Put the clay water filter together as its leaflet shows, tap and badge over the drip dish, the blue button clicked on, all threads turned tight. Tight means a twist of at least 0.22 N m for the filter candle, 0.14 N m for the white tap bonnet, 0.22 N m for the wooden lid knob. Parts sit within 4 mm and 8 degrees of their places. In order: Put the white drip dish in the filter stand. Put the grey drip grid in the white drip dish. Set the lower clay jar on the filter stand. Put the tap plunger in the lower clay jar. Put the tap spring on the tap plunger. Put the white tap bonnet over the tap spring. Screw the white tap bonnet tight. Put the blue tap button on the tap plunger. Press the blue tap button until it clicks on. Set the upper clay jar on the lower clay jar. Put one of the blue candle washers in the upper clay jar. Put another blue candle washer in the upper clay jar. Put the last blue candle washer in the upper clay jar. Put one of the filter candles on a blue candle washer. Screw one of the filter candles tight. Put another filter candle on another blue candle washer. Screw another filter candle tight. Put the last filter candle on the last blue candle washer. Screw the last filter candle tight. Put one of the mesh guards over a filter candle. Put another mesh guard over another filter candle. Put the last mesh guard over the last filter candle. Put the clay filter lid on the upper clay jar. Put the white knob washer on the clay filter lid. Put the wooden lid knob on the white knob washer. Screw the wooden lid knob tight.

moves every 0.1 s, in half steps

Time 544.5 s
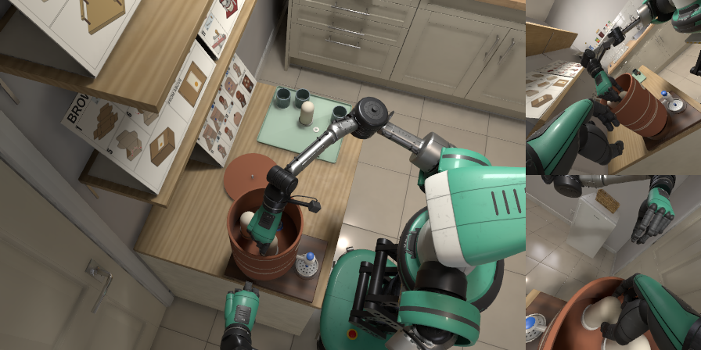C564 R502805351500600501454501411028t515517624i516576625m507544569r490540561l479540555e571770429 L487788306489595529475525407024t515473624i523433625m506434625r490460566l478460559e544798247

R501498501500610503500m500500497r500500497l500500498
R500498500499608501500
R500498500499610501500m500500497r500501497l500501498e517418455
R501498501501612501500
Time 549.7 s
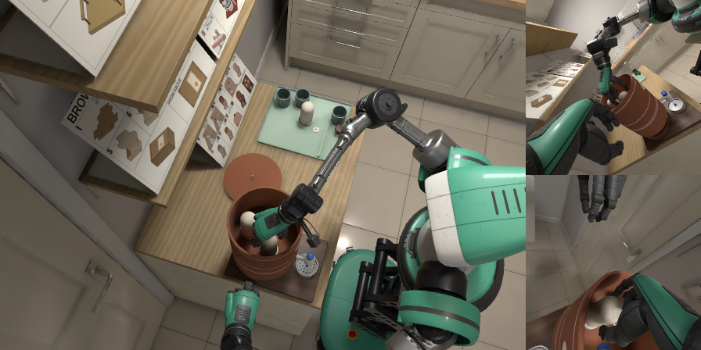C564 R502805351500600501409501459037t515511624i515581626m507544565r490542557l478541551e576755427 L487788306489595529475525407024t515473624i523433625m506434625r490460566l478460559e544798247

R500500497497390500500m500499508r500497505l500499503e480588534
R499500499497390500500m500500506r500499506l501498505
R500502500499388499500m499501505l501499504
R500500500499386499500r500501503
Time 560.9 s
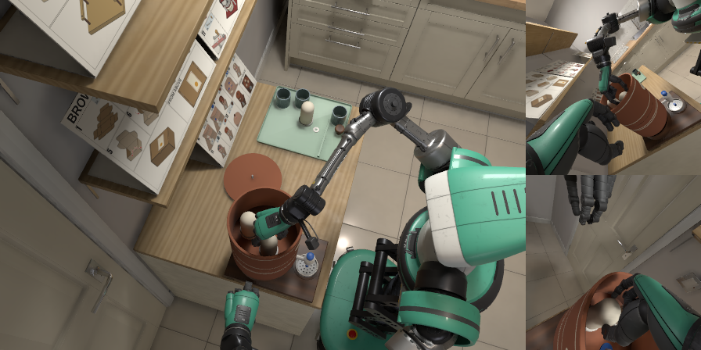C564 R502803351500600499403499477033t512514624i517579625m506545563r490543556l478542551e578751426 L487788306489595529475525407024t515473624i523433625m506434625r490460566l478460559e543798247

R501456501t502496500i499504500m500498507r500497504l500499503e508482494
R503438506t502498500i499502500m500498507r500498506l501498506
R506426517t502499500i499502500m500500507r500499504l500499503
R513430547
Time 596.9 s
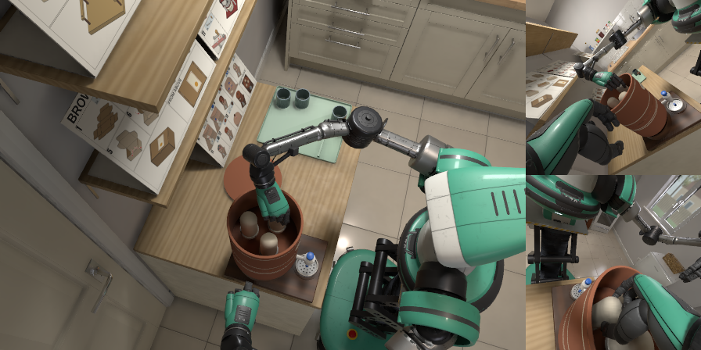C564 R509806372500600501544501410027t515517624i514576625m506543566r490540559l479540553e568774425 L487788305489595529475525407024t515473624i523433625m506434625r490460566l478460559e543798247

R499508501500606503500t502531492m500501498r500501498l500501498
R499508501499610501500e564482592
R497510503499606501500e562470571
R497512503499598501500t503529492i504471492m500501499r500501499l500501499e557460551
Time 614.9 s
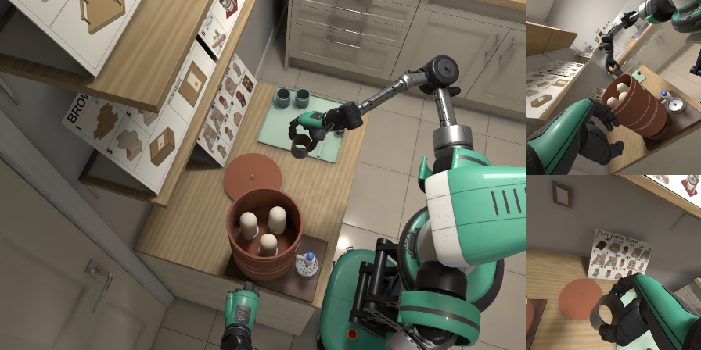C564 R528806432482597482429500570051t515512624i524579625m506579625r490542556l478542551e626769467 L487788306489595529475525407024t515473624i523433625m506434625r490460566l478460559e544798247

R450440419500510500500e411436462
R449440421500512500500e415434452
R448440419499512501500e418438443
R449440418499510501500
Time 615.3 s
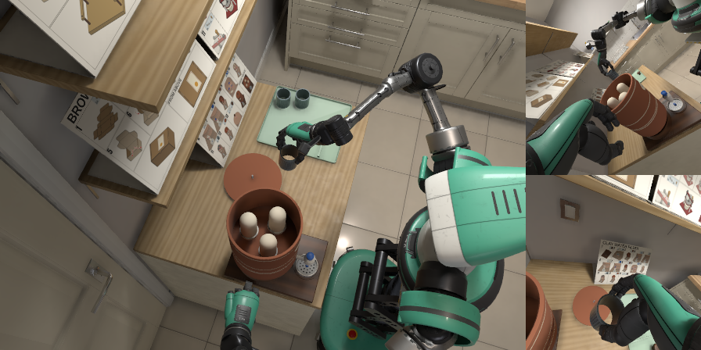C564 R518794415481597483435500576051t515512624i524579625m506579625r490542556l478542551e608756457 L487788306489595529475525407024t515473624i523433625m506434625r490460566l478460559e544798247

R449440418501510501500
R450440419501512501500
R449440418501512501500e433458414
R448440419499512501500e439460408
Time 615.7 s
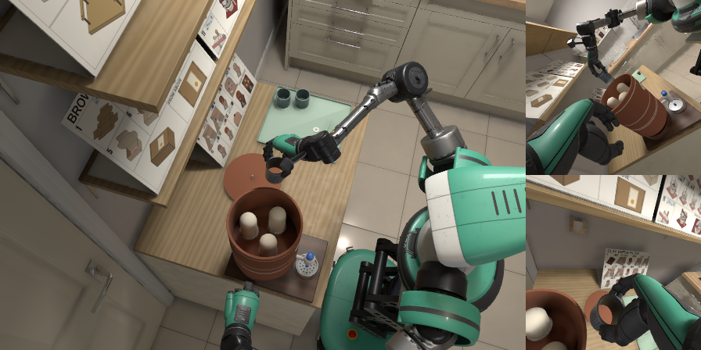C564 R506780397479597485442500581051t515512624i524579625m506579625r490542556l478542551e593747442 L487788306489595529475525407024t515473624i523433625m506434625r490460566l478460559e544798247

R448440419499510501500e445466402
R450440419499510501500
R450444419501512501500
R448450417501512501500
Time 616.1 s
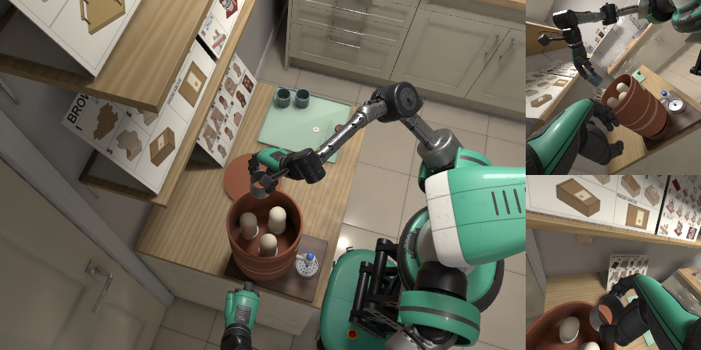C564 R497770382479597486447501585051t515512624i524579625m506579625r490542556l478542551e582742420 L487788306489595529475525407024t515473624i523433625m506434625r490460566l478460559e544798247

R448470419501512501500
R463522441500508503500
R480572469500504503500
R493592493
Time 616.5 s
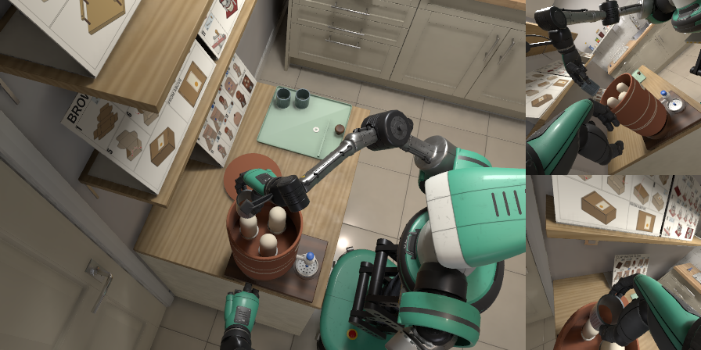C564 R488769367478597488453500588051t515512624i524579625m506579625r490542556l478542551e575745405 L487788305489595529475525407024t515473624i523433625m506434625r490460566l478460559e544798247

R499584504
R501564504
R501544499
R500522497
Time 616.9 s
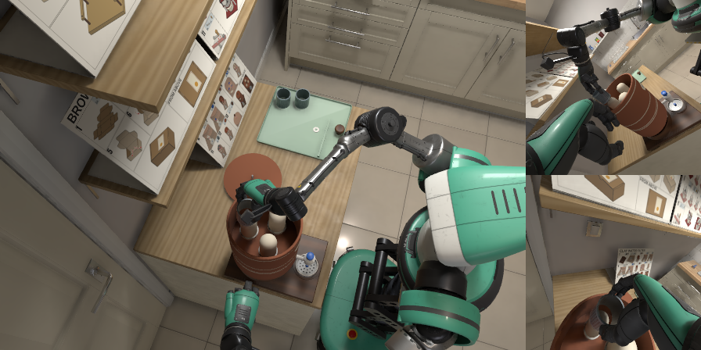C564 R488785368477597488453500588051t515512624i524579625m506579625r490542556l478542551e573750409 L487788306489595529475525407024t515473624i523433625m506434625r490460566l478460559e544798247

hold
R501500501
hold
hold
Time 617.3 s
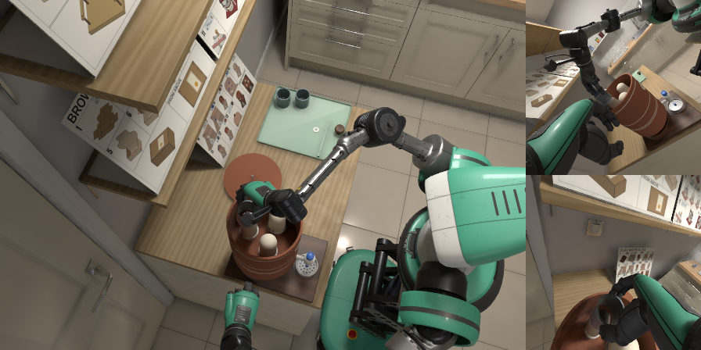C564 R488787367477597488453500588051t515512624i524579625m506579625r490542556l478542551e572750410 L487788305489595529475525407024t515473624i523433625m506434625r490460566l478460559e544798247

hold
hold
R499518499
R499540499e496508504
R500554500
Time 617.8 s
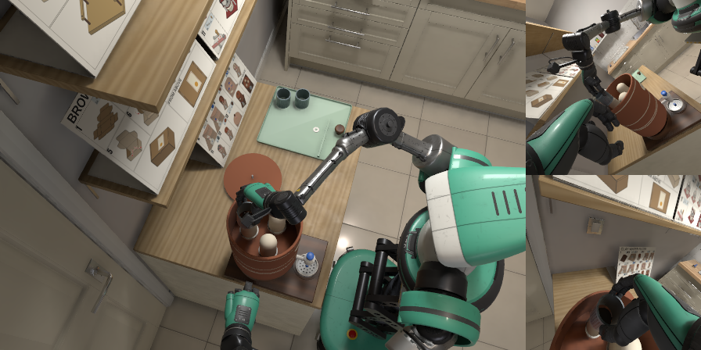C564 R488791367477597488453500589051t515512624i524579625m506579625r490542556l478542551e572751410 L487788305489595529475525407024t515473624i523433625m506434625r490460566l478460559e544798247

R500554500
R501558501
R501558499
R501558499
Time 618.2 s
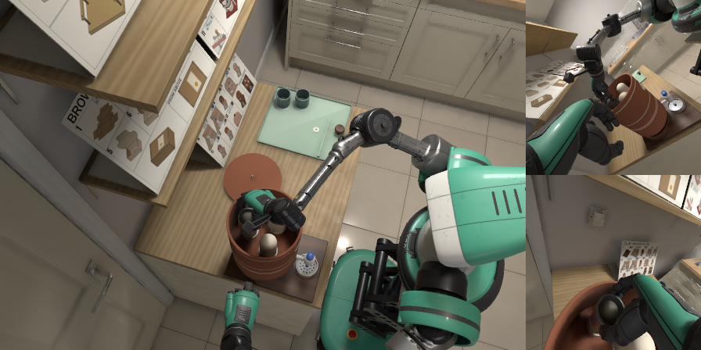C564 R488802367477597488453500588051t515512624i524579625m506579625r490542556l478542551e570755412 L487788306489595529475525407024t515473624i523433625m506434625r490460566l478460559e544798247

R500556500e493516501
R500548500
R501536501
R500520500
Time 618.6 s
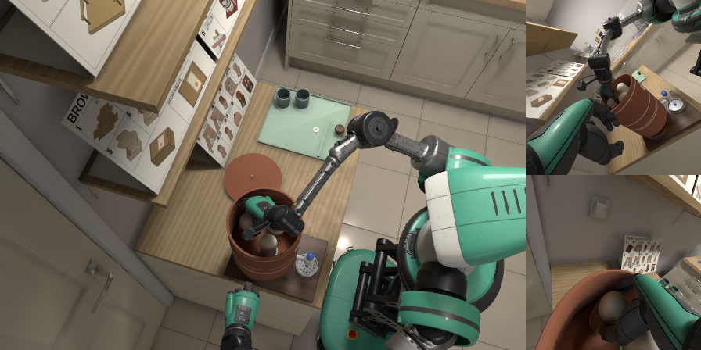C564 R488812367477597488454500589051t515512624i524579625m506579625r490542556l478542551e569758413 L487788305489595529475525407024t515473624i523433625m506434625r490460566l478460559e543798247

R500508500
hold
Rm499491498r500501500
Rt500511499i500495500m500493499
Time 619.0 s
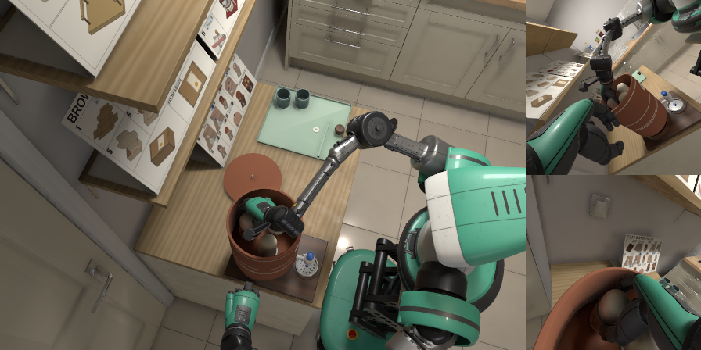C564 R488813367477597488454500589051t515512624i524579625m506579625r490543556l478542551e569759413 L487788306489595529475525407024t515473624i523433625m506434625r490460566l478460559e543798247

Rt500504500i500498500m500498500r499500500
R501498501500498500500t500499500i500501500m500501500r500499500
Rt500499500i500501500m500501500
R500496500500500500500t500498500i500502500m500502500
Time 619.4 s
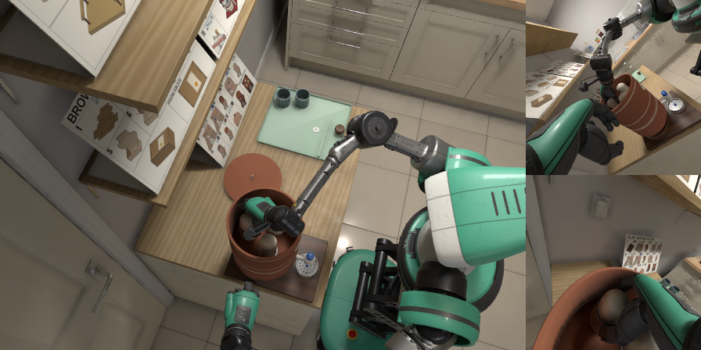C564 R488813367477597488453500588055t516510624i524580625m506580626r490542556l478542551e569759413 L487788305489595529475525407024t515473624i523433625m506434625r490460566l478460559e544798247

R500484500500502500500t500498500i500502500m500503500
R500466500t500495500i500506500m500508500r500500501l500499501
R499444501t500496500i500506500m501509499r500499502l501497503
R500424503m501509499r500499506l500499504
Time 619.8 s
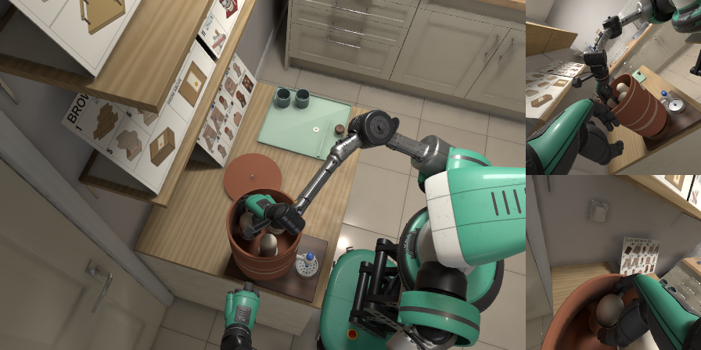C564 R488805367477597488454500589065t515506624i524586625m506586625r490541558l478540552e570757412 L487788305489595529475525407024t515473624i523433625m506434625r490460566l478460559e544798247

R500406508m501507499r500499505l500499503e516464493
R501396513499500499500l500500505e518462493
R504402533m499500500r500500502e524462507
R513418555m500497500r500500502l501500504
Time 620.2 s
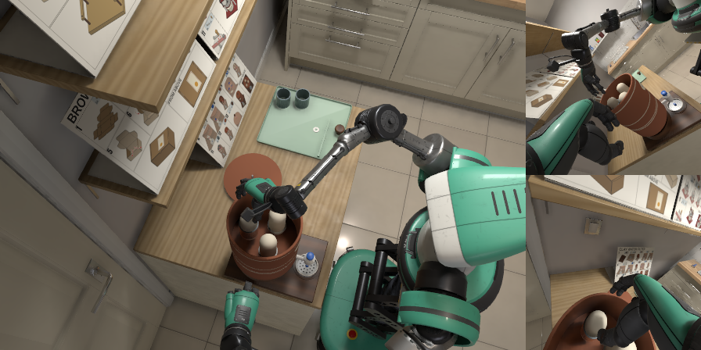C564 R488786371477597488454500589068t515506624i524587625m506590625r490541563l478539558e573750412 L487788305489595529475525407024t515473624i523433625m506434625r490460566l478460559e544798247

R517456582t500501500r500500502
R520496599r500500502
R520530605r500500502
R520546599e537516582
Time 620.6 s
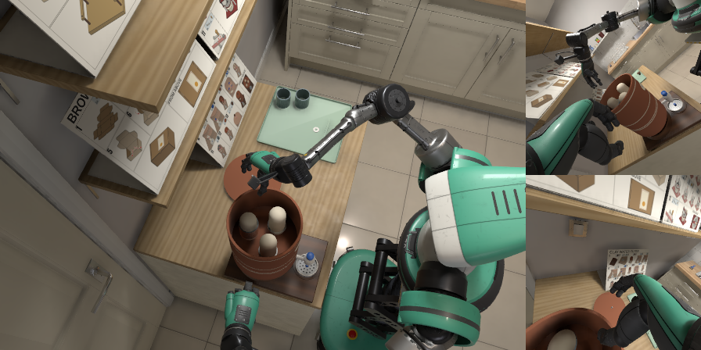C564 R492786391477596488454500589066t515506624i524587625m507588625r490541565l479540559e580749427 L487788306489595529475525407024t515473624i523433625m506434625r490460566l478460559e544798247

R518554595e538518575
R520554593
R520554593
R520556593
